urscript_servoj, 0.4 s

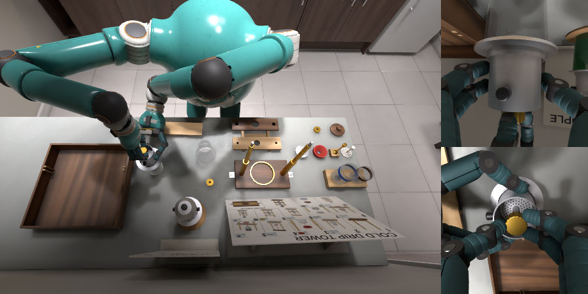R joints 112 79 -68 128 106 -92 69, 394 -193 171, 0 -1 -100, 99 12 0, 16, tips 0 -17 145, 12 17 146, -12 16 146. L joints 147 -2 -102 107 -124 90 -130, 391 -193 125, 86 -13 -50, 16 99 0, 52, tips 0 35 145, 12 -34 146, -12 -33 146. Torso joints 394. Base. Camera 655 71 812, -41 -1 -91, -7 100 2
servoj([1.9615, 1.3868, -1.1816, 2.2391, 1.8523, -1.6024, 1.2013]) # right
rq_move(222) # right
set_thumb([0.000, -0.017, 0.145]) # right
set_index([0.012, 0.017, 0.146]) # right
set_middle([-0.012, 0.016, 0.146]) # right
servoj([2.5630, -0.0331, -1.7792, 1.8675, -2.1558, 1.5785, -2.2735]) # left
rq_move(150) # left
set_thumb([0.000, 0.035, 0.145]) # left
set_index([0.012, -0.034, 0.146]) # left
set_middle([-0.012, -0.033, 0.146]) # left
set_torso([0.394])
set_base([0.000, 0.000, 0.0000])

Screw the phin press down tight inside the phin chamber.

servoj([1.9975, 1.3805, -1.2290, 2.2355, 1.8535, -1.5875, 2.0611]) # right
rq_move(253) # right
set_thumb([0.000, -0.009, 0.142]) # right
set_index([0.012, 0.011, 0.145]) # right
set_middle([-0.012, 0.011, 0.144]) # right
servoj([2.5616, -0.0364, -1.7800, 1.8657, -2.1550, 1.5794, -2.2720]) # left
rq_move(180) # left
set_thumb([0.000, 0.022, 0.142]) # left
set_index([0.012, -0.022, 0.145]) # left
set_middle([-0.012, -0.023, 0.144]) # left
